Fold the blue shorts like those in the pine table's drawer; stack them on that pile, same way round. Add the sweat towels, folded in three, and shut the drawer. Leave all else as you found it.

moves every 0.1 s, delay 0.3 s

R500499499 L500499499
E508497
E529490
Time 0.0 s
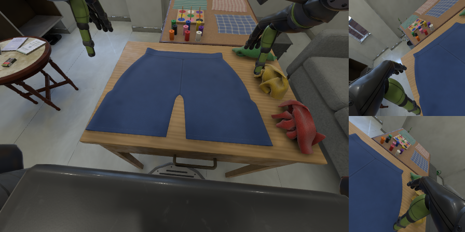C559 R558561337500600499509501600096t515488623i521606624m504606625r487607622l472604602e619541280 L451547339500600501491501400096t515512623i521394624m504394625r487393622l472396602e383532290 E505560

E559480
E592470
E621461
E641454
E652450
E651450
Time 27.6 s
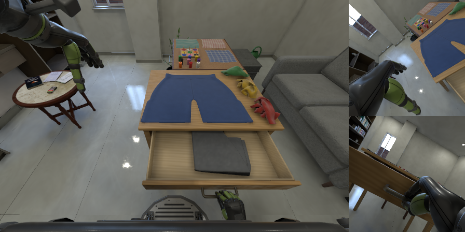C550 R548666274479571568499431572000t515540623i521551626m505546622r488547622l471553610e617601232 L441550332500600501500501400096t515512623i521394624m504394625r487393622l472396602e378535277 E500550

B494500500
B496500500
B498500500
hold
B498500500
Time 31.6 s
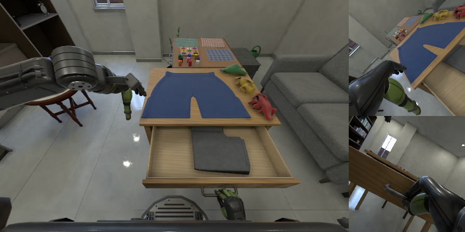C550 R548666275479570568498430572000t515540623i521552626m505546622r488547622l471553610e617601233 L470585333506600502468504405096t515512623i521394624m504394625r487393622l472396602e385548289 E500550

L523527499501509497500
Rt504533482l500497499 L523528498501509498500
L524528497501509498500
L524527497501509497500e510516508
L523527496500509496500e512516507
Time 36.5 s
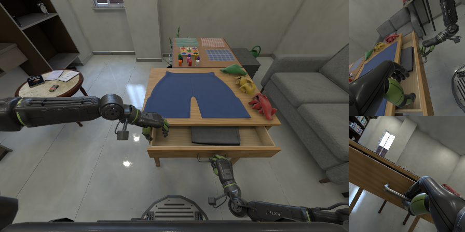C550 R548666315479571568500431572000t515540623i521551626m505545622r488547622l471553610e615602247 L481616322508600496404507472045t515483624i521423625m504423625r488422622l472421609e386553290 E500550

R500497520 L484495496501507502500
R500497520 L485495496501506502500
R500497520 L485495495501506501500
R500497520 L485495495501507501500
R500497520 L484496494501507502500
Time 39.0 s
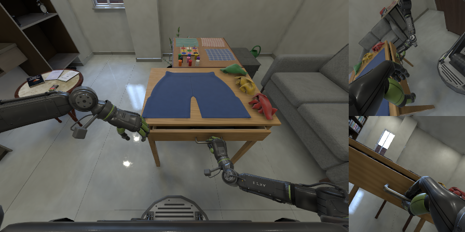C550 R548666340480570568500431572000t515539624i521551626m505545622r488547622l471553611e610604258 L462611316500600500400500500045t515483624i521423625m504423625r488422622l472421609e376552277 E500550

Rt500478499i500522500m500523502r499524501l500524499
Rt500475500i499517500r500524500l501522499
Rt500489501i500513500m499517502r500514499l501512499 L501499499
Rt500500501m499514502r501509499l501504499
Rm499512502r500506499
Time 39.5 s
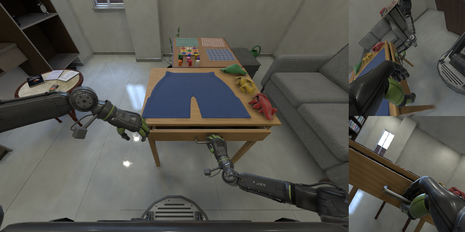C550 R548666340480570568500431572029t515521624i521568626m505562623r487566623l471572610e611604258 L462611317500600500400500500045t515483624i521423625m504423625r488422622l472421609e377552277 E500550

Rm499511501r500502500
Rr500499500
Rm500507501
hold
hold
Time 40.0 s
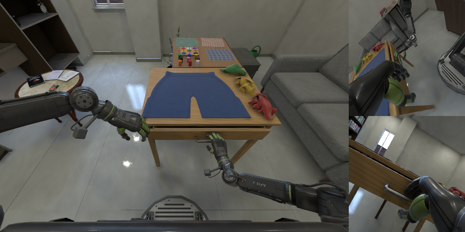C550 R548666339480570568500431572046t515517625i521577626m504577625r488579621l473580609e611604258 L462611317500600500400500500045t515483624i521423625m504423625r488422622l472421609e377552277 E500550

Rm500503500
hold
Rm500502500
R501496496m500502500
R503491489
R505485485m500499500
R505476486499500500500m500497500
R504468492495499500500m500496500
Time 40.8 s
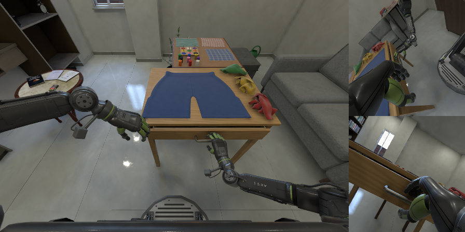C550 R549663337480571568500431572047t515517625i521577626m504581625r488577621l473580609e612603257 L462611316500600500400500500045t515483624i521423625m504423625r488422622l472421609e377552277 E500550

R503463498490499499500
R502460502486499498500
R501460503483499498500e517465510
R500462503483498497500e513466513 Le500496501
R499465503485498497500e509471512
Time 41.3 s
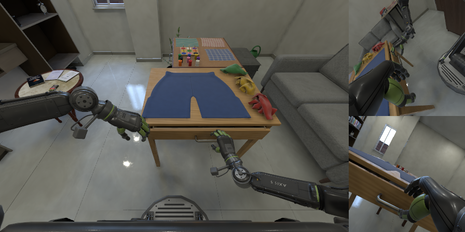C550 R551646335481581555499443582045t515517625i521577626m504577625r488577621l473580609e621590255 L462611317500600500400500500045t515483624i521423625m504423625r488422622l472421609e376552277 E500550

R498467507487498497500
R497468514488497496500
R494468522488495495500
R492469529489494495500
R490471533490493495500
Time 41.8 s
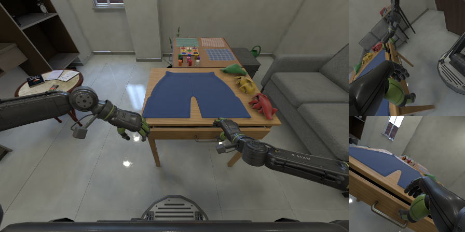C550 R550629338484593534493464593045t515517625i521577626m504577625r488577621l473580609e626576262 L462611317500600500400500500045t515483624i521423625m504423625r488422622l472421609e377551277 E500550

R489474536491493495500
R488478536493493495500e481487536
R488483535495492495500e480488533
R488488533496492495500e479491530
R487493532497493495500e477495528
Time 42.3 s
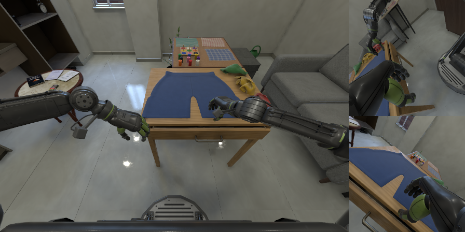C550 R545615356490598516479482596045t515517625i521577626m504577625r488577621l473580609e619568280 L462611316500600500400500500045t515483624i521423625m504423625r488422622l472421609e377551277 E500550

R487495532498493495500e475496527
R486495532499493495500e474494526
R484495532499492496500
R482496533499492496500
R481497534499492495500
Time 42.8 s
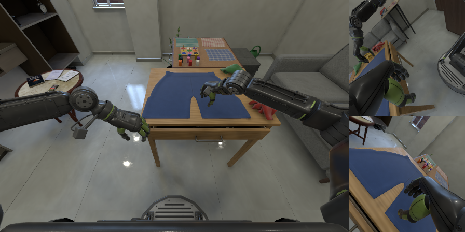C550 R539612374498600509464491593045t515517625i521577626m504577625r488577621l473580609e606565295 L462611316500600500400500500045t515483624i521423625m504423625r488422622l472421609e377551277 E500550

R481497534499492495500
R481497533499492496500
R482497530500492496500
R486498523501494497500
R490498517501496498500
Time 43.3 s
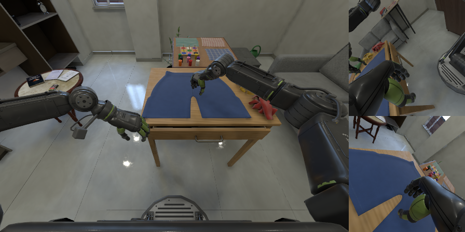C550 R529611393505600505449498586045t515517625i521577626m504577625r488577621l473580609e585562308 L462611316500600500400500500045t515483624i521423625m504423625r488422622l472421609e377551277 E500550

R494499510500498498500
R498499503500499499500
hold
L501499499
hold
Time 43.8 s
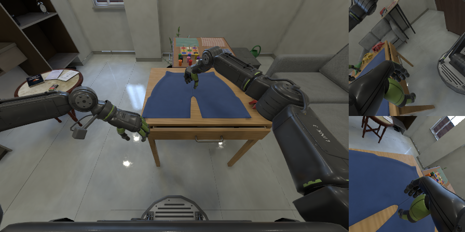C550 R524610401509599505443501582045t515517625i521577626m504577625r488577621l473580609e571561313 L462611316500600500400500500045t515483624i521423625m504423625r488422622l472421609e377551276 E500550

hold
hold
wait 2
B502499501
B508496505
B517491511
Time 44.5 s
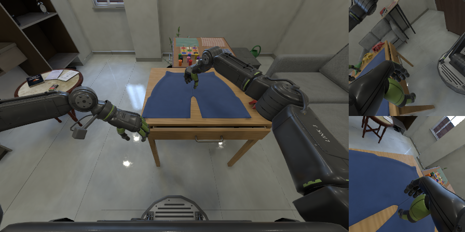C550 R524611401509599506443500582045t515517625i521577626m504577625r488577621l473580609e572561313 L462611316500600500400500500045t515483624i521423625m504423625r488422622l472421609e377551276 E500550

R502501501 B526487517
B534483522
B542480527
B548477531
B552475534
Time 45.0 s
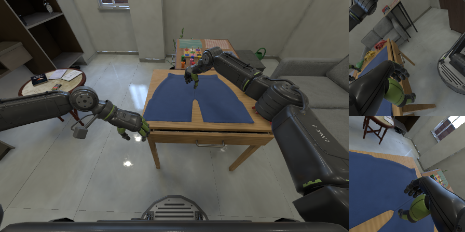C550 R524611401509599506443500582045t515517625i521577626m504577625r488577621l473580609e572561311 L462611317500600500400500500045t515483624i521423625m504423625r488422622l472421609e377551277 E500550

B555474536
R501498499 B557473537
B557473537
B556473536
B553475534
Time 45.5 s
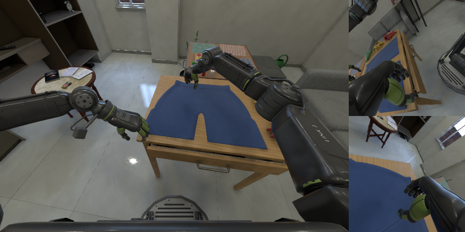C550 R524611401509599506443500582045t515517625i521577626m504577625r488577621l473580609e572561313 L462611316500600500400500500045t515483624i521423625m504423625r488422622l472421609e377551277 E500550

B549476532
B543479528
B536482524
B529486519
B520490513
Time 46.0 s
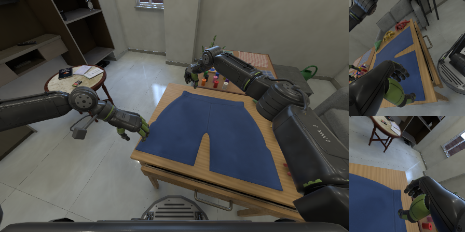C550 R524611400509599505443500582045t515517625i521577626m504577625r488577621l473580609e572561312 L462611316500600500400500500045t515483624i521423625m504423625r488422622l472421609e376551275 E500550

B511495507
hold
hold
hold
hold
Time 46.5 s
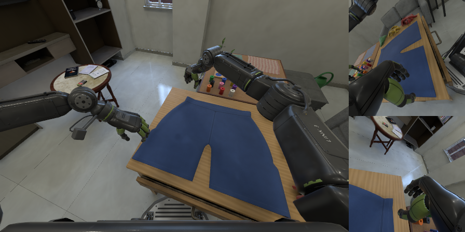C550 R524611400509599505443500582045t515517625i521577626m504577625r488577621l473580609e572561312 L462611315500600500400500500045t515483624i521423625m504423625r488422622l472421609e376551275 E500550

hold
hold
hold
hold
R501504498 L501504498
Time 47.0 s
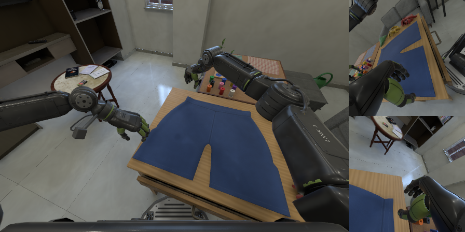C550 R524611401509599505443500582045t515517625i521577626m504577625r488577621l473580609e572561313 L462611316500600500400500500045t515483624i521423625m504423625r488422622l472421609e377551276 E500550

R501511498500499500500 L502511498
R502519498500499501500 L502519497501500500500
R502523497500498501500 L502523497
R503525496499498501500 L503525496501500500500
R503525496499498501500 L503525496
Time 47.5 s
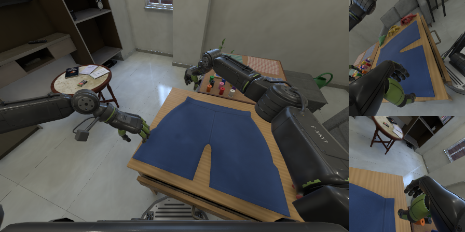C550 R524615401508600506442500582045t515517625i521577626m504577625r488577621l473580609e572564313 L462616316500600501400500500045t515483624i521423625m504423625r488422622l472421609e377553277 E500550

R502525497 L503525496502500500500
R502525497500499501500 L502525496
R502522497500498501500 L502522496e504506505
R502519497 L502519496501500500500
R501514498500499501500 L502514497
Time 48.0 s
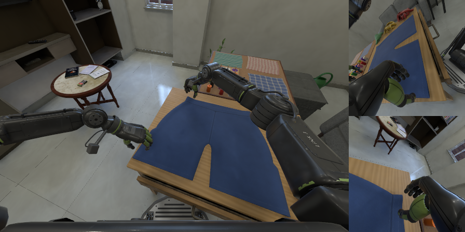C550 R525629399507600505440500580045t515517625i521577626m504577625r488577621l473580609e571571311 L463630314500600502400500500045t515483624i521423625m504423625r488422622l472421609e378558278 E500550

R501509498 L501510498
R501504498 L501504499
hold
hold
L501499499
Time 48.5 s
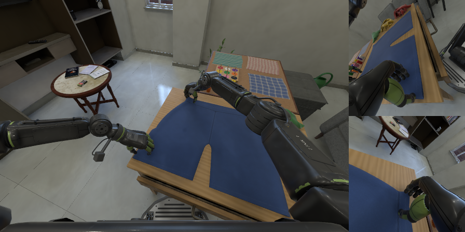C550 R525637399505600504438500579045t515517625i521577626m504577625r488577621l473580609e569575310 L464638313500600503400500500045t515483624i521423625m504423625r488422622l472421609e379561280 E500550

L501499499
hold
L502499499
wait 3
R501499499
R501501499 L500501500
R501502499 L500502500
R501502499 L501502499
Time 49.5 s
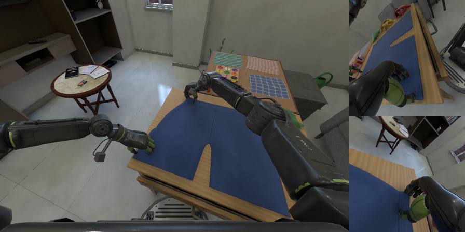C550 R526637399505600504439500579045t515517625i521577626m504577625r488577621l473580609e569575311 L464638313500600503400500500045t515483624i521423625m504423625r488422622l472421609e379561280 E500550

R501502499 L501502499
R501502498 L501502499
R501502498 L501502499
R501502499 L501502499
R501502499 L501502499
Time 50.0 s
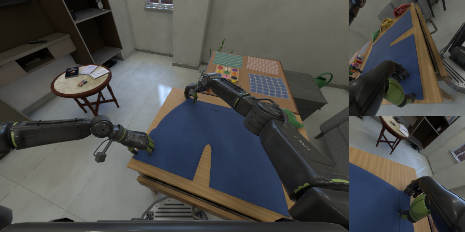C550 R526639399505600504438500579045t515517625i521577626m504577625r488577621l473580609e568576310 L464639313500600503400500500045t515483624i521423625m504423625r488422622l472421609e380562280 E500550

R500502499 L500503499
R500502499
R501503499 L500502499
R501503499
R501502499
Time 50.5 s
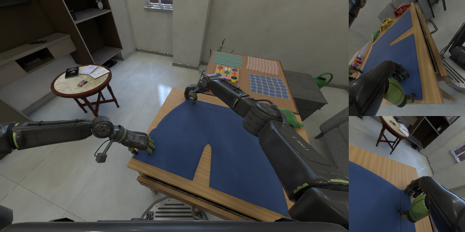C550 R526640399505600504438500579045t515517625i521577626m504577625r488577621l473580609e567577311 L464640314501600503400501500045t515484624i521424625m504424625r488422622l472421609e380562280 E500550

R501502499 Li500498501m500499501
R501502499 L500501499
R501502499 Lt500499501
L500502499
Ri499501500
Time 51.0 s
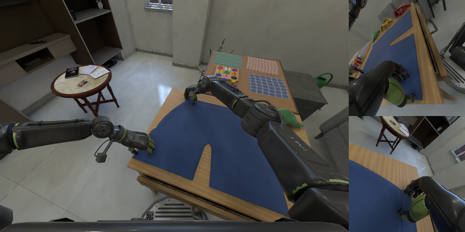C550 R526642399505600505439500579045t515516625i521576626m504577625r488577621l473580609e566577311 L464640314501600503400501500045t515484624i521424626m504423626r488422622l472421609e380562281 E500550

Lt500500499
Rm500501500 Lt500500499i501497500
L500503499500500501500
Ri500501500
Rt500501500 L500502499m499499500
R502503499t500506500i500495500m500495500r500495500l500494500 Lt500495500i500504500m500505500r500505500l500506500
Li500505500
Ri500495500m500495500r500495500l500495500 Lm500505500r500505500l500505500
Rt500506500i501495500m500495500r500495500l500495500 Lt500496500i500505500m500506500r500505500l500505500
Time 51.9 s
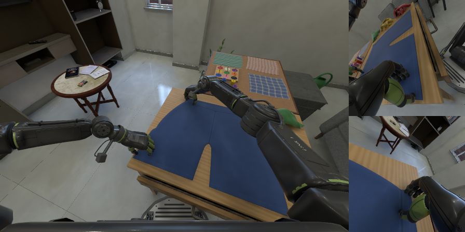C550 R526642399505600504438500579045t515516625i521576625m504577625r488577621l473579609e566577311 L464640314501600503400501500045t515483624i521423625m504424625r488422622l472421609e380562281 E500550

Ri501495500m500495500r500495500l500495500 Li500505500m500506500r500505500l500505500
Rt500502500i500495500m500495500r500495500l500495500 Lt500497500i500505500m500506499r500505500l500505500
Ri500494500m500495500r500495500l500495500 L499503499t500496500i500505500m500506499r500505500l500505500
R501502499i500494500m500495500r500495500l500495500 Li500506500m500506500r500505500l500505500
Ri500494500m500494500r500495500l500495500 Lt500496500m500505500r500505500l500505500
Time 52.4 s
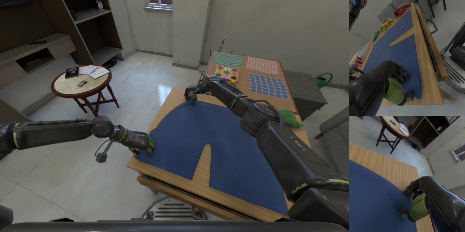C550 R526642400505600504439500579036t515518625i521569626m504569625r488568621l473570609e565577311 L465640314501600504400501500033t515477624i521429625m504430626r488431622l472431609e380562281 E500550

R501503498i500494500m500494500r500495500l500495500 L498503499t500496500i500501499m500505500r500505500l500505500
Ri500493500m500494500r500495500l500495500 Lt500496500m500505500r500506500l500505500
Rt500502499i500493499m500494499r500495500l500495500 L498502499t500495500m500505500r500506500l500505500
Ri500493499m500494499r500495500l500495500 L498502499t500495500i501500500m500506500r500506500l500505500
Ri500494500m500495500r500495500l500495500 Lt500495500i500499500m500501499r500506500l501505500
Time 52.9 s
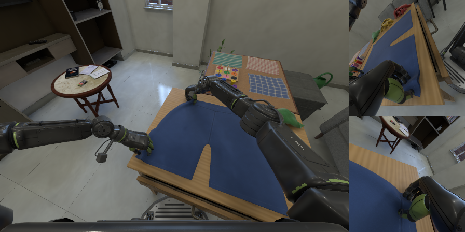C550 R526641400505600504439500579028t515518625i521561626m504560626r488560621l473562609e566577311 L465640314501600503400501500023t515472624i521430626m504438625r488439622l472439609e380562281 E500550

Ri500495500m500495500r500495500l500495500 Lt500495500r500506500l501505500
Ri500494499m500495500r500495500l500495500 Lt500495500r500506500l500505500
Ri500494499m500495500r500495500l500495500 Lt500494500r500505499l500505500
R502503499t500506500i500498500m500499500r500495500l500496500 Lt500494500i500499501
Rt501520497i499494498m500497498 Lt500494499i500499500m500501500
